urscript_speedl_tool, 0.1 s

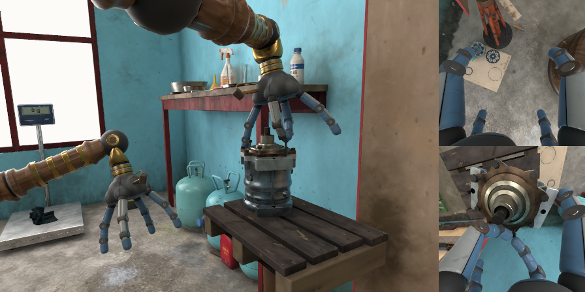R 177 105 737, 20 97 -11, 44 1 90, 3, tips 0 -11 164, 123 1 173, 1 11 164, -121 0 174. L -237 369 757, 29 91 -28, -3 -28 -96, 195, tips 0 110 179, 110 0 179, 0 -110 179, -110 0 179. Camera 820, 0 15 99, 100 3 0

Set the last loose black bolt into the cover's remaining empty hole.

speedl(in_tool([-0.002, 0.003, 0.000, 0.00, 0.00, 0.00]), a=5) # right
rq_move(249) # right
set_thumb([0.000, -0.015, 0.005]) # right
set_index([0.000, 0.000, 0.000]) # right
set_middle([0.000, 0.015, 0.005]) # right
set_ring([-0.010, 0.000, 0.002]) # right
speedl(in_tool([0.000, 0.000, 0.000, 0.00, 0.00, 0.00]), a=5) # left
rq_move(0) # left
set_thumb([0.000, 0.000, 0.000]) # left
set_index([0.000, 0.000, 0.000]) # left
set_middle([0.000, 0.000, 0.000]) # left
set_ring([0.000, 0.000, 0.000]) # left
